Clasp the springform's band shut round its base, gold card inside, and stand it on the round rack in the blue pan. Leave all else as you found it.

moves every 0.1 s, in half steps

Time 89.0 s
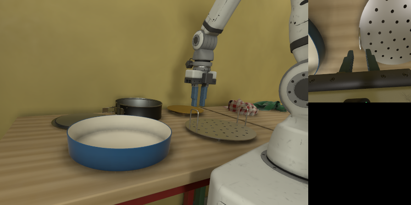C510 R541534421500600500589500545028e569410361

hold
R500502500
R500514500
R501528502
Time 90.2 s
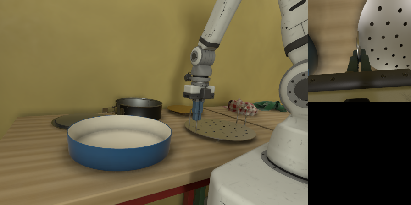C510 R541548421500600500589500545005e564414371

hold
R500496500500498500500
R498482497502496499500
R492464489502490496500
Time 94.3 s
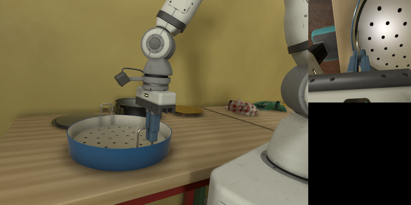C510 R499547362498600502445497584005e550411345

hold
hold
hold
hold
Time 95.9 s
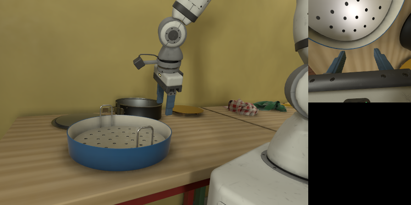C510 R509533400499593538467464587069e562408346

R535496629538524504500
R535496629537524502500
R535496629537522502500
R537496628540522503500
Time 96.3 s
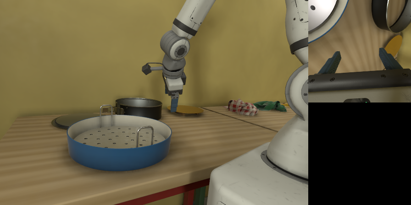C510 R517532428506580560483442579088e557411355

R537500625540524503500
R536506623538524504500
R536516623538524504500
R536526621538522504500
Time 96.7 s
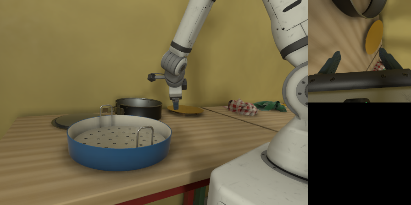C510 R525534455517561578498421562088e549417370

R537532618537522502500
R535534616537524502500
R536534613537522502500
R532532599532520503500
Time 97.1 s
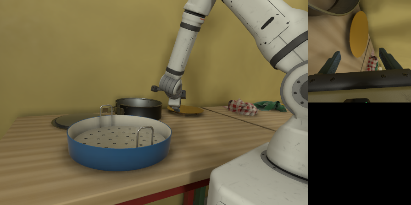C510 R532541479530539587508408539088e540433391

R524524572524514502500
R515514544516508501500
R509508518
R502504503503502500500
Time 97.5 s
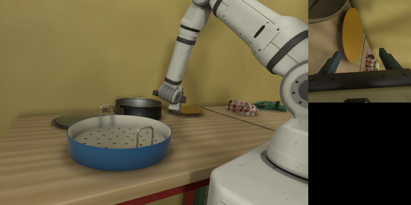C510 R535543488535531588511405529088e538442401

hold
R499500498
R504506505
R510518517
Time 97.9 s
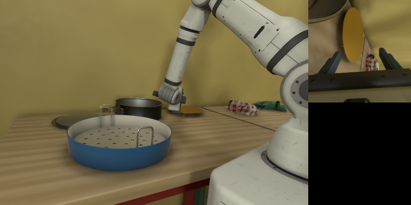C510 R536544488535531588511405529088e538442401

R517530532
R521530547
R523522550500498503500
R519510541
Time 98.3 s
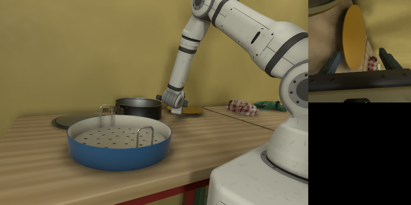C510 R540550498534531589511405529088e540448408

R511500527500500500460
R504492512500500500460
R501488502500500500460
R502484499500500500460
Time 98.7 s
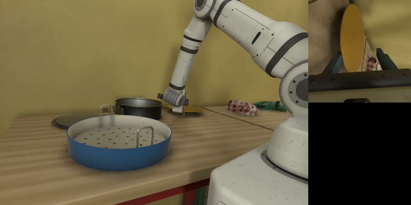C510 R541548500534531589511405529072e542448409

R499484498500500500460
R500484500500500500460
R500486500500500500460
R500492500500500500460
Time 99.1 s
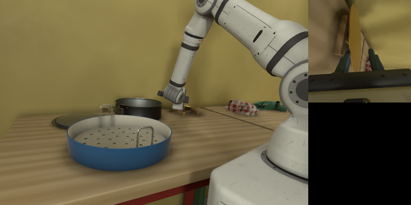C510 R541545500534531589511405529036e543446408

R500498500500500500460
hold
hold
hold
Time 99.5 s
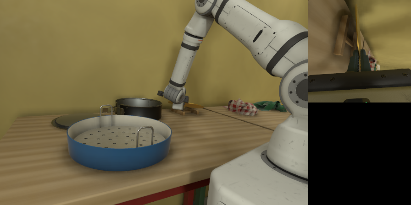C510 R541545500534531589511405529002e543446407

hold
R497482492502500499500
R492462486
R480438470
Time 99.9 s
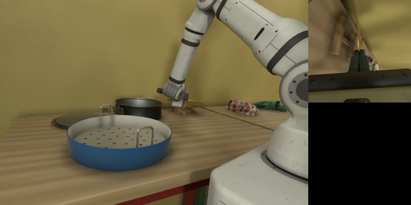C510 R540540498534531589511405529001e543443405

R466424455
R455416447
R449418439
R442426436
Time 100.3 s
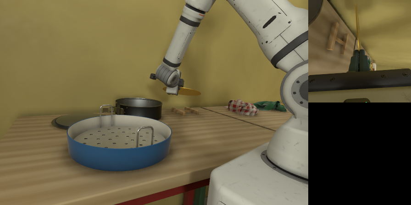C510 R530522486534531589511405529001e542431391

R435440434500498500500
R424464430
R416484428
R410496428
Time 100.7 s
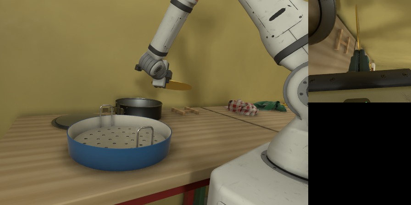C510 R512516471533531589511405529001e538426378

R409500426
R410500425500498500500
R409500426
R407500430
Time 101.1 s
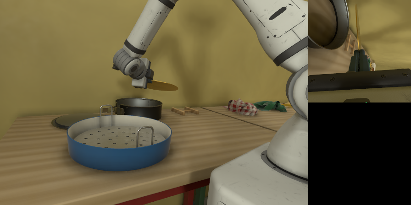C510 R492516454533531589510405529001e528428370

R405500434
R401500439500498500500
R398500442
R396500446
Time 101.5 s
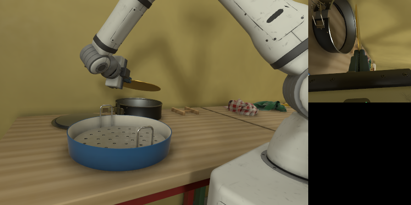C510 R471516441532531589510405530001e517433363

R396502448500498500500
R394500450
R396500448
R396508448
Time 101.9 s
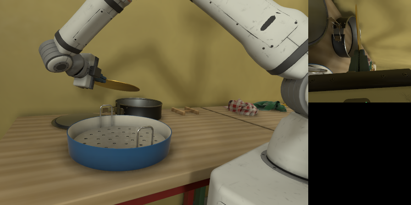C510 R448516429532532589510405530001e505443358

R397518453500498500500
R401534459
R406550466
R410562470501498502500
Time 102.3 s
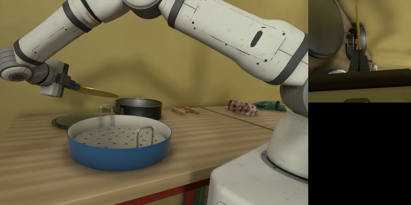C510 R426525420531532589510405530001e492462353

R418566474
R437552480500498500500
R458534487
R481514494
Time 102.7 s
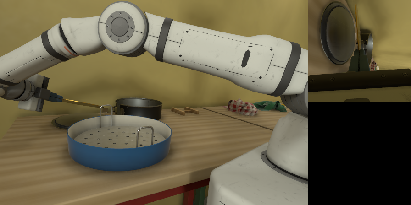C510 R414535416531532590510405531001e483483351

R494504499
R501498502501498502500
hold
hold
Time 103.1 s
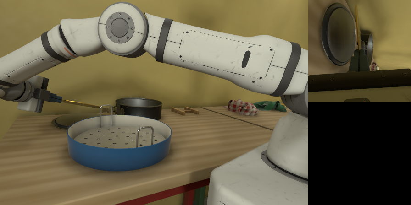C510 R414535416530532590510405530001e483484351

R502518509502500499500
R504536519503500498500
R506546528504500499500
R509542531504500499500
